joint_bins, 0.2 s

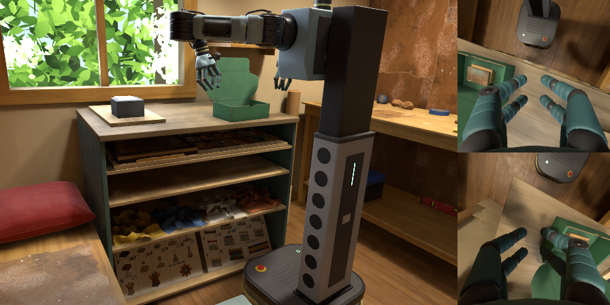R joints 89 66 -93 118 89 -77 -58, 439 -223 997, 8 15 -99, -34 93 11, 19, tips 19 -18 131, 19 18 131, -19 18 131, -19 -18 131. L joints 91 58 -93 104 107 -87 -33, 433 206 1017, -19 -22 -96, -23 96 -17, 20, tips 19 18 131, 19 -18 131, -19 -18 131, -19 18 131. Torso joints 747. Base. Camera -798 1043 1180, 76 -58 -29, -60 -80 4

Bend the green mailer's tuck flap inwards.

122 125 139 105 150 142 52 45 128 128 128 128 128 128 128 128 128 128 128 128 118 114 137 84 165 122 130 46 128 128 128 128 128 128 128 128 128 128 128 128 128 128 128 128
